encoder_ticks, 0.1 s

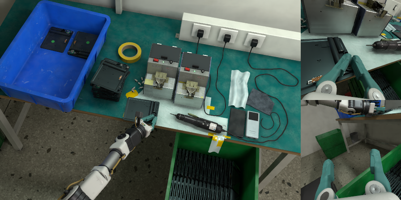R joints 75 46 15 107 -126 -93 -154, 343 -363 -16, 52 85 -7, 85 -52 4, 72. L joints -42 66 -31 55 153 15 54, 714 -160 25, 85 -44 -27, -46 -89 0, 0. Torso joints 395. Camera -16 -225 1328, 53 6 -84, 19 -98 5
2904,2576,2216,3267,611,988,292,72,1570,2797,1696,2672,3783,2214,2663,0,395

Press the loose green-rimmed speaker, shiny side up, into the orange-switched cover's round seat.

2904,2577,2216,3266,612,988,294,72,1572,2805,1697,2668,3783,2213,2663,0,395
